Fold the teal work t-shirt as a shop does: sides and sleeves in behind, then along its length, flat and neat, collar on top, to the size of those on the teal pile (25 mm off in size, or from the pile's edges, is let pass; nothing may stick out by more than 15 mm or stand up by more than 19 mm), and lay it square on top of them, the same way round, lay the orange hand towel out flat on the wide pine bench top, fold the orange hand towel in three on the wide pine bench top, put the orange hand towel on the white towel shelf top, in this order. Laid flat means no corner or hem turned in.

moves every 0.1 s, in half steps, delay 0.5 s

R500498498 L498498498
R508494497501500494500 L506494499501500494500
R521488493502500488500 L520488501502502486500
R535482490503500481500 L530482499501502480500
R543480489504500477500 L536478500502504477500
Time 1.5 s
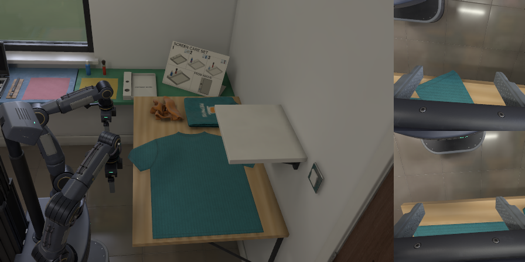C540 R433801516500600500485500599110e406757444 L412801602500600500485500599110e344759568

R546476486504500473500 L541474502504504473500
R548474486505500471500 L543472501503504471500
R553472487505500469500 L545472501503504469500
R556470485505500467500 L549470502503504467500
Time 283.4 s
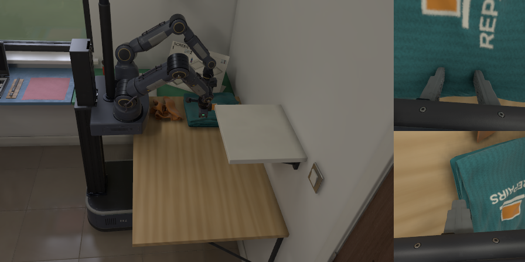C540 R532815658499593538498462593000e495702600 L542829727502598482401500487044e488711731

L514440473488500498500
L511452478492500499500
L506472487
L501490496498500500500
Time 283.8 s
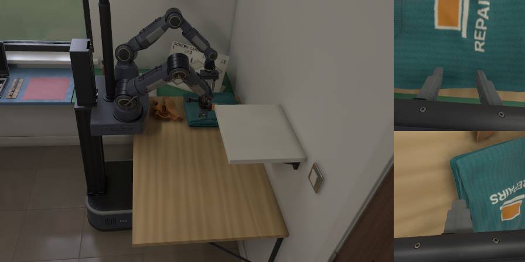C540 R532815658499593538498462593000e495702600 L544811723503597477401500487050e481702731

hold
hold
hold
hold
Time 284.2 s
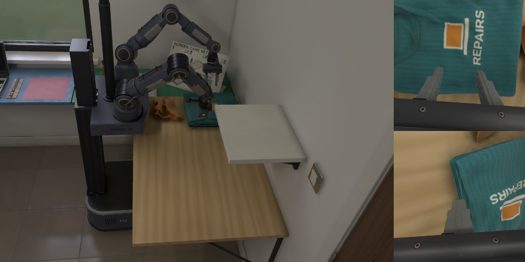C540 R532815658499593538498462593000e495702600 L547799717504595470401500487050e479699731

hold
L498500498
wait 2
L498498500
hold
L509510491502500500496
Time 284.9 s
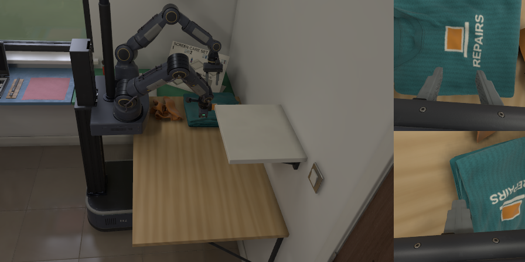C540 R532815658499593538498462593000e495702600 L547799717504595469401500487050e479699732

L526530473504500499500
L540550457506500501490
L545558454510500500500
L541560455510500500487
L538558457506500499500
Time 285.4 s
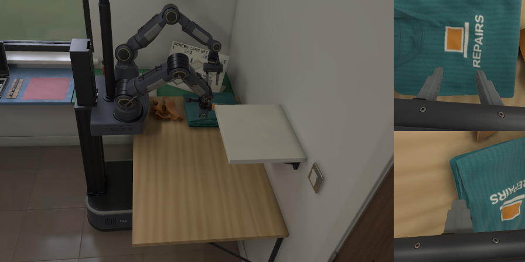C540 R532815658499593538498462593000e495702600 L548800716504595470401500487050e480700731

L529550467504500499500
L522542476504500499500
L514540484504500499500
L505548491
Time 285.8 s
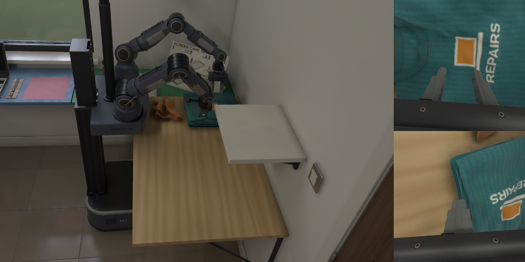C540 R532815658499593538498462593000e495702600 L557812707503597476401500487037e490712722

L498546498
L498532500
L498514500500500498497
hold
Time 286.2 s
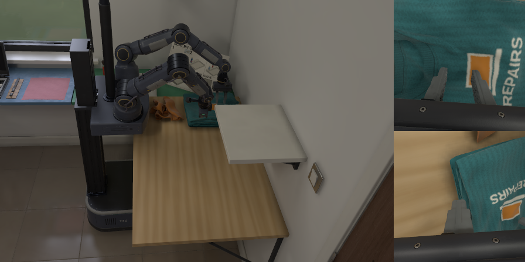C540 R532815658499593538498462593000e495702600 L563823701502598479401500487037e495722716

L495482497
L494450489
L491442467
L484468438
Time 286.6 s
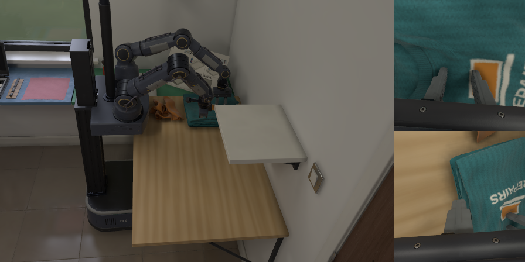C540 R532815658499593538498462593000e495702600 L563830700503598480401500487036e497726716

L482506436
L487540458
L493548481
L497532494
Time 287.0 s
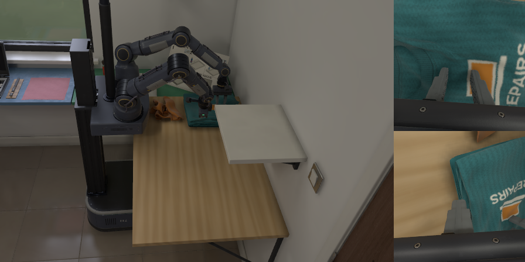C540 R532815658499593538498462593000e495702600 L562822697504598479401501487033e495721714

L498514500
hold
L496484503
L496450503
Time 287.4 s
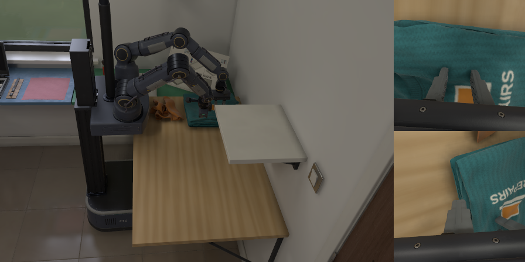C540 R532815658499593538498462593000e495702600 L560828687503598480401500487033e495723708

R513498504 L495438505500500500503
R536494508 L487454510498500500503
R556494511 L481474517
R567494515 L475476520
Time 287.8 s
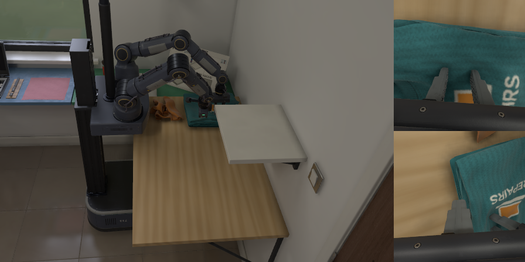C540 R532815658499593538498462593000e495702600 L560829687503598479401501487033e495724708

R572496519 L469474519
R574496520 L462472518498500500500
R577496522500500498500 L457470519
R579496526 L451470520498500500500
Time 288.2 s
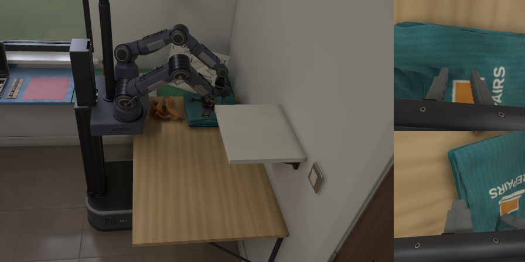C540 R538814659499593538498462593000e496703600 L558819688503598479401501487035e493717709

R583500535499500492500 L444470519498500500503
R581502548495500485500 L440470518498500500500
R579504562495498481500 L434468519498500500504
R572506571496498478500 L430470517
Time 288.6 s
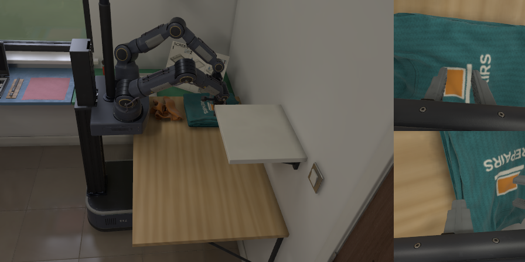C540 R554814663499593538498462593000e503710605 L551814692503597478401500487036e488710713

R564510571496500478500 L428472516500500500503
R557510564497500480500 L421472513
R545512552497498484500 L412472510
R532516537498500490500 L408474507
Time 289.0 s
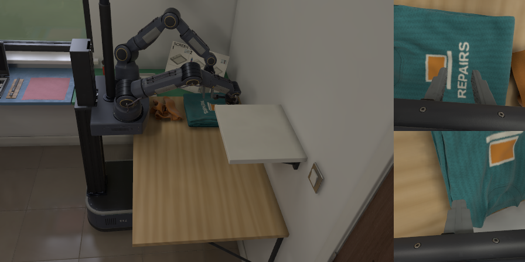C540 R575814674506593535494465593000e511722618 L537807697504597476401501487040e477696719

R525520526499500494500 L406476507500500502504
R517522519 L404478505
R510526513 L405480503
R503536506 L411482502
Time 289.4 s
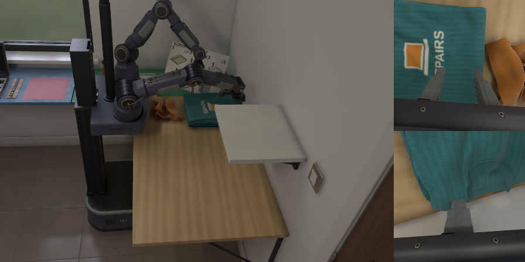C540 R586817686517593533489468594000e513729629 L523801700504597476401501487043e468689722

R500542500 L415482500
R500534498 L423484498
R497520494 L441490499500502500503
R499508492 L474496500
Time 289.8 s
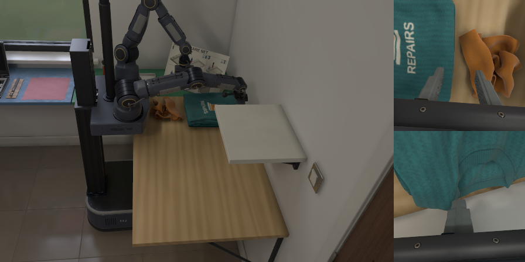C540 R592822692520592533488469594000e515740637 L500796701504597476401501487047e449679728

R500502490
R500500490
R496488490
R493472493
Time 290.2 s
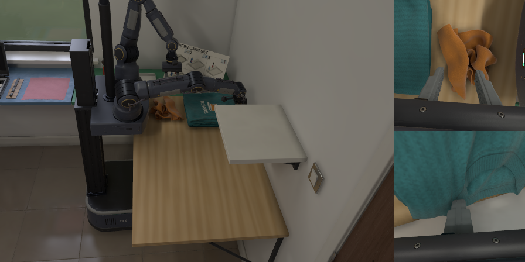C540 R592830692520592533488469594000e516745638 L484793702504597476401501487047e435675733

R487450492
R473434486
R475440484
R486470490
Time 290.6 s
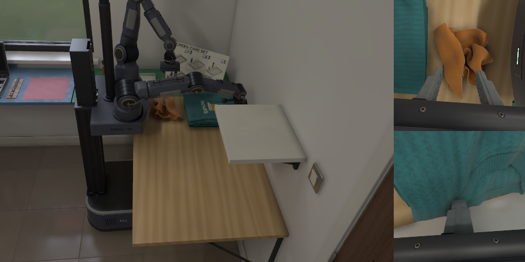C540 R592830690520592533488469594000e516745637 L483793702503597476401500488050e435675733

hold
hold
hold
hold
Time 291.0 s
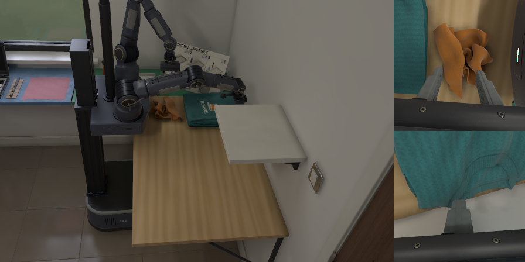C540 R588818687521592533488469594000e514732632 L483793701503597476401500488050e435675733

R498498498
L496498499
hold
L498498498
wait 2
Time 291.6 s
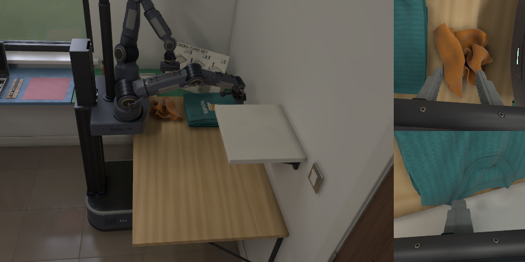C540 R588817687520592533488469594000e514731632 L483793702503597476401500488050e435675733

hold
B493498500
B480494500
B466491500
B455489500
R495496497 B448487500
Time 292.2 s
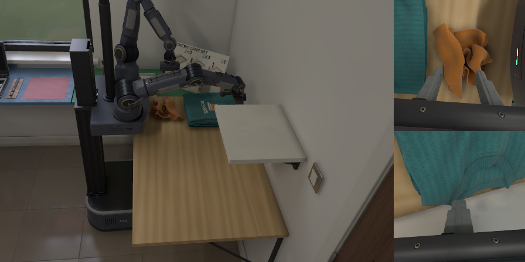C540 R588817687520592533488469594000e514731632 L483793701503597476401500488050e434675733

B443485500
B444485501
B449487501
B457490500
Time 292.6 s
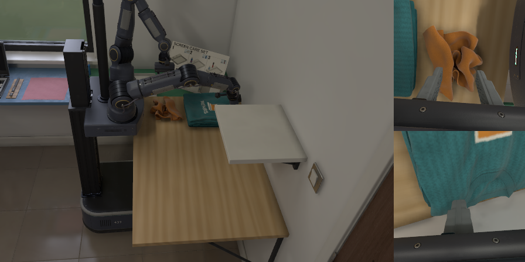C540 R578817683520592533488469594000e506730628 L473793697503597476401500488050e426675730

B468492500
B482495500
hold
hold
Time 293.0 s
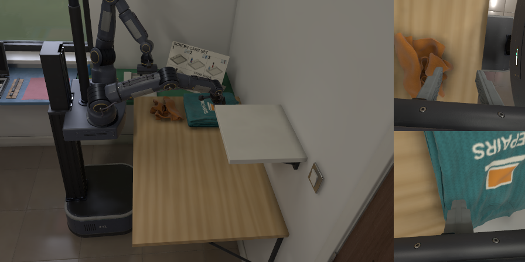C540 R552817672520592533487469594000e479731617 L448793686504597476401501488050e399675718

hold
hold
hold
hold
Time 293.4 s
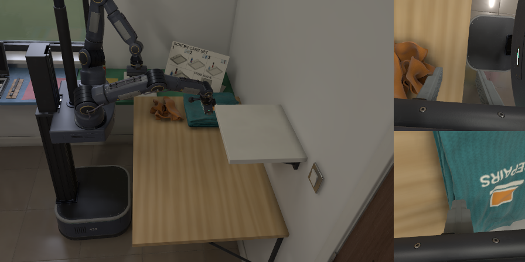C540 R544817668520592533487469594000e470732613 L439793682504597476401501488050e391675714

hold
R485500484507500505510
R470500466516498512509
R461502458521498515500
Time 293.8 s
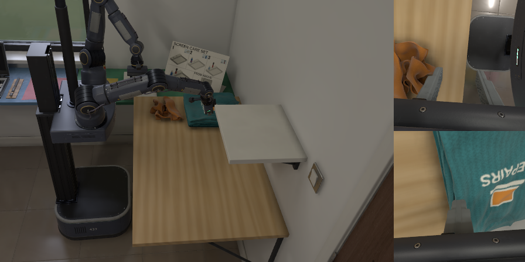C540 R544817668520592533487469594000e470731613 L439793682503597476401500488050e390675714

R455506461525498518512
R448510468528498520500
R443512475528498520508
R437514484529498518500
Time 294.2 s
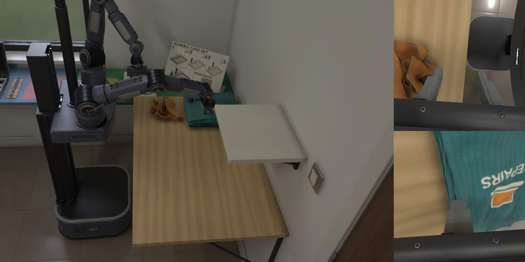C540 R541817665516591538488464592000e470730607 L439793683503597476401500488050e390675714

R434518494531500513507
R436524506532504507500
R435528514531506503504
R435532523531506501500
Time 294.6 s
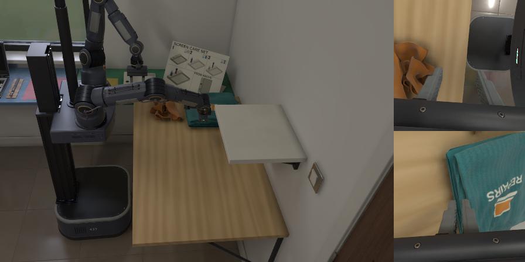C540 R531820658504583555494445583016e470731590 L439793682503597476401500488050e390675714

R440532528526506500503
R444532531522506500500
R454524530520504499500
R473514519512502500500
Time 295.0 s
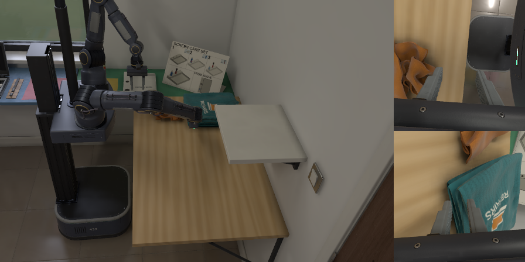C540 R518824658500571571499429571027e469736578 L439793682503597476401500488050e390675714

hold
hold
R498500498
hold
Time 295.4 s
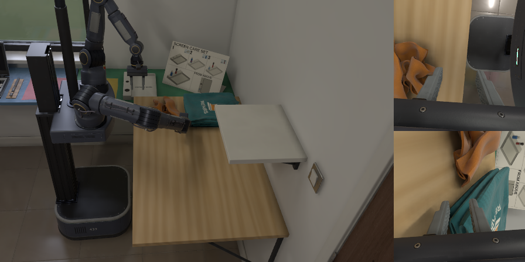C540 R505832665504554584502416554030e466753564 L439793682503597476401500488050e390675714

hold
R498500500
R496500501
R496500501
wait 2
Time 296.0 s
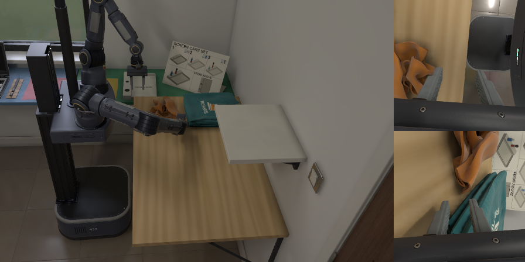C540 R504833666504553585502415553030e466755563 L439793682503597476401500488050e391675714

R500502514494498499505
R500504526486496498510
R499504533484494499500
R499506531484494501515
R499506531484492501500
R501506530484492499505
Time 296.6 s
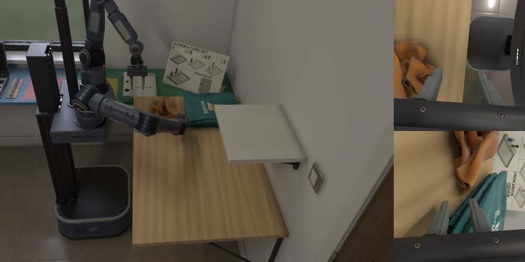C540 R504833666503554584502416554030e467755565 L439793682503597476401500488050e390675714

R499506529484494499500
R499506529484494501500
R499506531488494500500
R497508533490496500500
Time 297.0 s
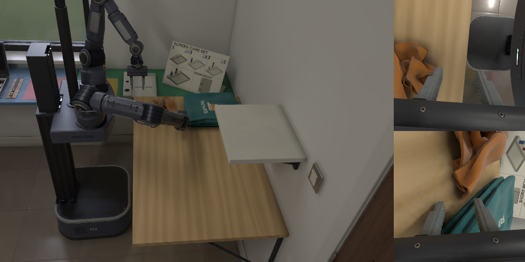C540 R504835673500563577499423563045e471747578 L439793682503597476401500488050e390675714

R497506533494498499500
R497500531
R497500529
R494500525500500500488
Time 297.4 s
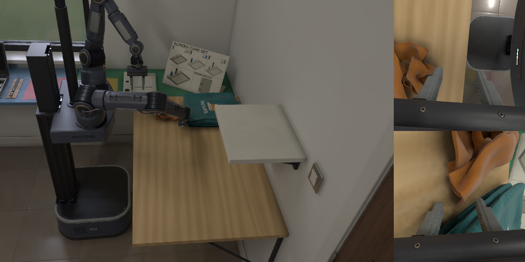C540 R504836679496572569495431572050e473742591 L439793682503597476401500488050e390675714

R496502511
R498504502502500500476
R499504496
R499506492502500500467
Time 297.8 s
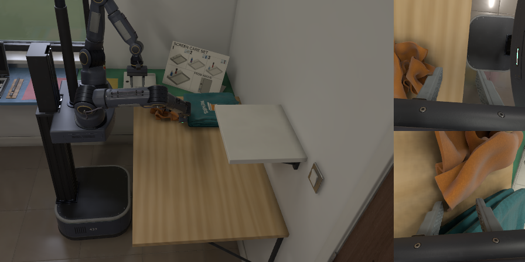C540 R504837686495575566494433574050e473742599 L439793682503597476401500488050e390675714

R499502492
R498502490500500500491
R500504490500500500492
R500504490500500500493
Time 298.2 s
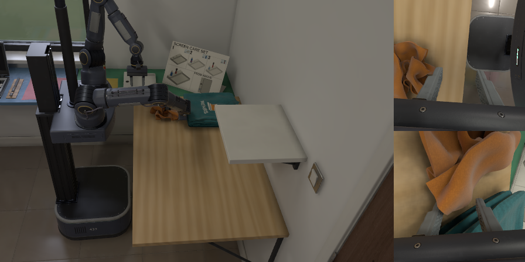C540 R504838688495575566494433574040e474743600 L439793682503597476401500488050e390675714

R499502494500500500494
R498498498500500498494
R498498498500500498494
R498498498500500500500
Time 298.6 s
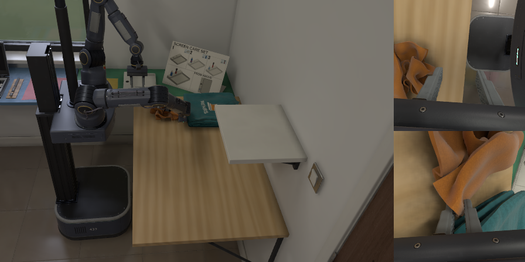C540 R504839687495574567494433574012e474744598 L439793682503597476401500488050e390675714

hold
hold
hold
hold
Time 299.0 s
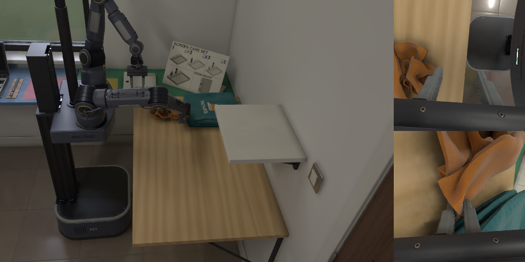C540 R504839686495574567494433574011e474744598 L439793682503597476401500488050e390675714

R500498500
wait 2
R498498500
hold
R498496500500500500506
R497490496498500498500
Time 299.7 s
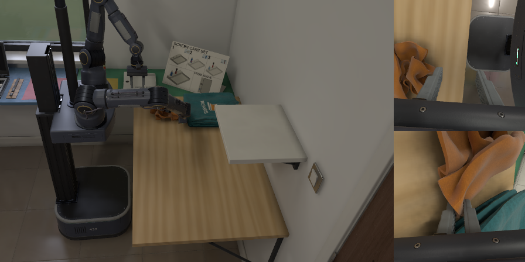C540 R504839686495574567494433574011e474744598 L439793682503597476401500488050e390675714

R495484493495502497500
R492478491495502497500
R492474491495502497500
R492470489495502497500
R490466487495502497500
R489462484493502495500
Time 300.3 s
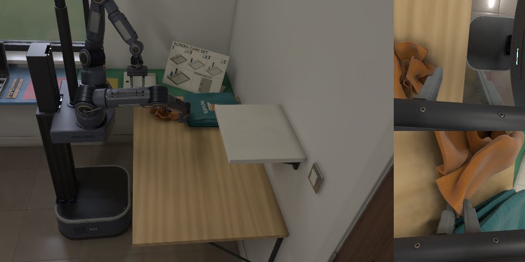C540 R504838685496575566494434575013e473741598 L439793682503597476401500488050e390675714

R491458481493504493500
R488450478491504491500
R488444476491504491500
R487436472490502489500
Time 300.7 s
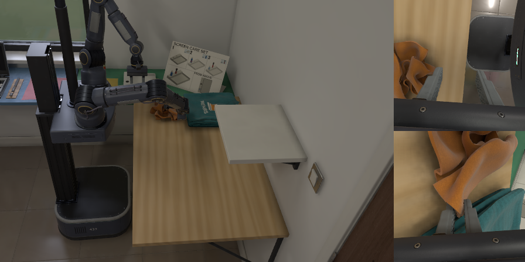C540 R502831683499578563493437577013e471732598 L439793682503597476401500488050e390675714

R487430468488502490500
R484424466488504490500
R484420464488504488500
R484420462488502488500
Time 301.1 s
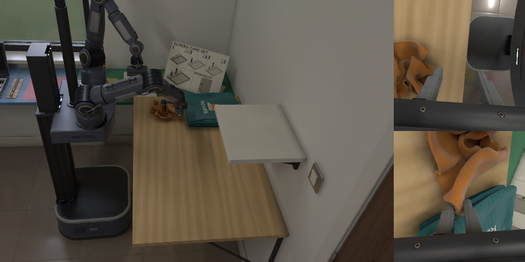C540 R500821678506581558492443582013e465718598 L439793682503597476401500488050e390675714

R486414462488504488500
R486412462487506484500
R486414464489506482500
R488408461489506480500
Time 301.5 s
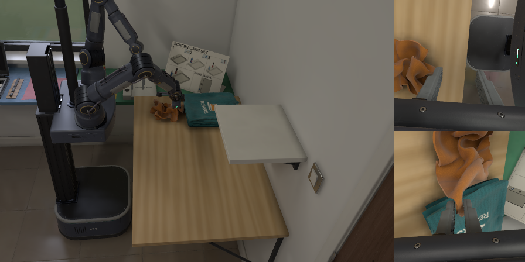C540 R497805671515585551490451586013e452700598 L439793682503597476401500488050e391675714

R488404461489506480500
R488402461489508480500
R490408463491508479500
R490406463490508477500
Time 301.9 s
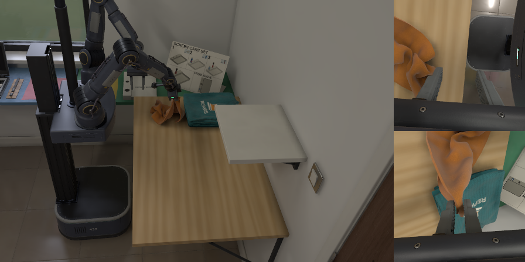C540 R494786662527587542488460591013e434685597 L439793682503597476401500488050e391675714

R492408465489506480500
R495412470491506479500
R498416472493506479500
R498422474493504479500
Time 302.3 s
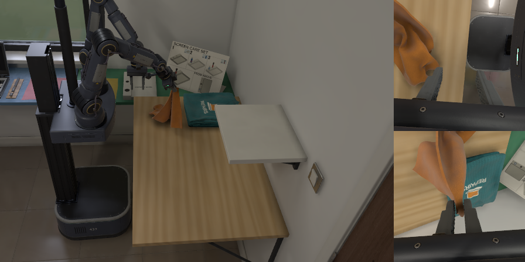C540 R492765654542584534487469594013e414677592 L439793682503597476401500488050e391675714

R496424476493504479500
R496424478495504481500
R497428480495502481500
R499432482495502481500
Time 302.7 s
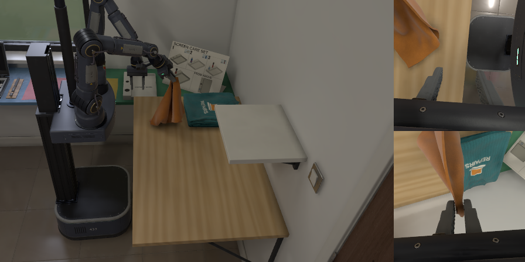C540 R491746647557578526487477597013e401676583 L439793682503597476401500488050e391675714

R497436484495504483500
R498440486495504485500
R500444486495502485500
R500450488495502485500
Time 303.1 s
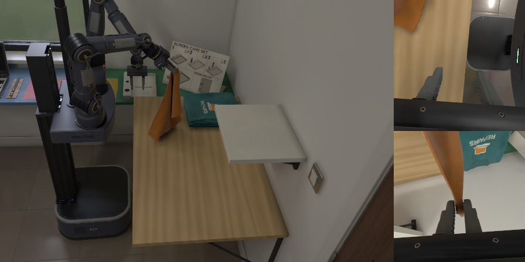C540 R491730642568570521486484598013e396677575 L439793682503597476401500488050e391675714

R498454490496502486500
R497472494
hold
hold
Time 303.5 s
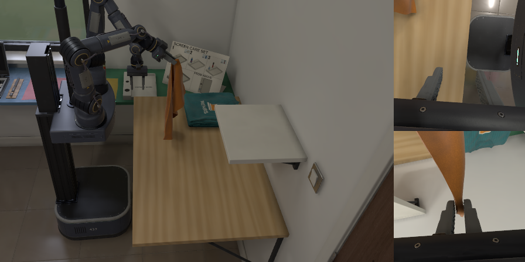C540 R491717639577562517487489598013e394679570 L439793682503597476401500488050e391675714

hold
hold
hold
R498500500
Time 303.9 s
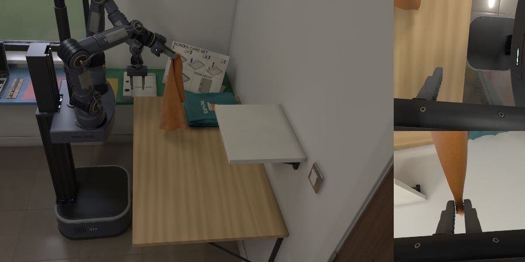C540 R491711637580557516487491599013e393679569 L439793682503597476401500488050e391675714

hold
hold
R496498501
hold
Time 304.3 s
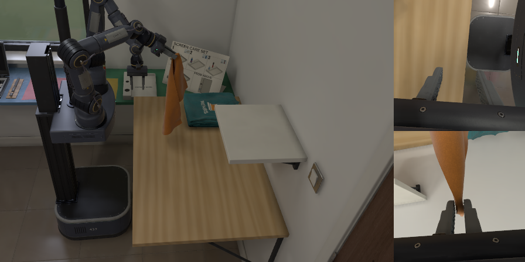C540 R491711637580557516487491599013e393679569 L439793682503597476401500488050e391675714

hold
hold
hold
hold
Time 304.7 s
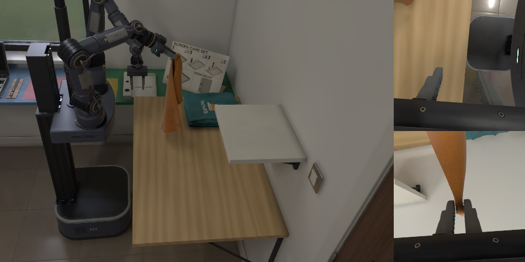C540 R491711637580557516487491599013e393679569 L439793682503597476401500488050e391675714

hold
hold
hold
hold
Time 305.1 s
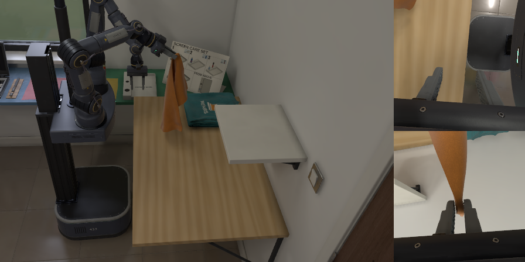C540 R491711637580557516487491599013e393679569 L439793682503597476401500488050e391675714

hold
hold
hold
hold
